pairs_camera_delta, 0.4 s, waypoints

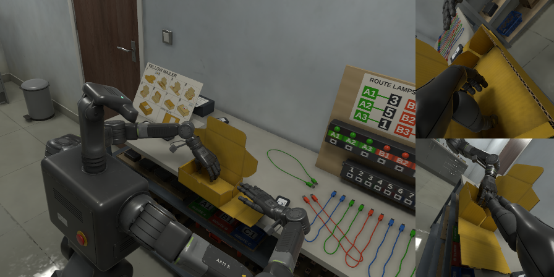R 160 278 1244, -39 47 79, -44 -85 30, 30, tips 55 104 75, 27 144 97, 4 154 102, -17 142 101, -39 120 89. L -8 162 1445, 8 78 62, -74 -38 56, 57, tips 15 -11 124, 21 -83 125, 4 -82 125, -13 -83 122, -28 -85 109. Base. Camera 1805, 7 -84 -54

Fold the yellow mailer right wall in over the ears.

R: position x=+50 y=+28 z=-59 rotation rx=-0.1 ry=+4.1 rz=-1.1 thumb thumb_x=+0 thumb_y=+0 thumb_z=+0 index index_x=+0 index_y=+0 index_z=+0 middle middle_x=+0 middle_y=+0 middle_z=+0 ring ring_x=-1 ring_y=+3 ring_z=-4 little little_x=-1 little_y=+3 little_z=-4 | L: position x=-3 y=+23 z=+15 grip=+14 thumb thumb_x=+0 thumb_y=+7 thumb_z=+0 index index_x=+0 index_y=-7 index_z=+0 middle middle_x=+0 middle_y=-7 middle_z=+0 ring ring_x=+0 ring_y=-7 ring_z=+0 little little_x=+0 little_y=-6 little_z=-1 | base forward=+0 left=+0 turn_left=+0.0
